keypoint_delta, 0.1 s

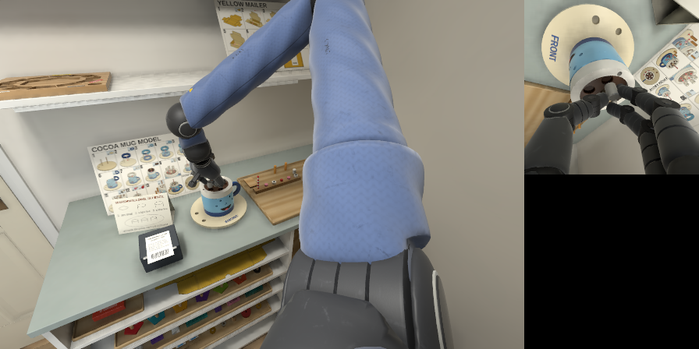R -201 488 737, -5 81 59, -87 -33 37, 3, tips 0 -15 176, 15 18 178, -15 2 175. Base. Head -60 32. Camera 665, 0 53 85, 100 0 0

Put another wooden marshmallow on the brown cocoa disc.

R500509500496500501504503498t500508497i500487495m500501500 B500500500
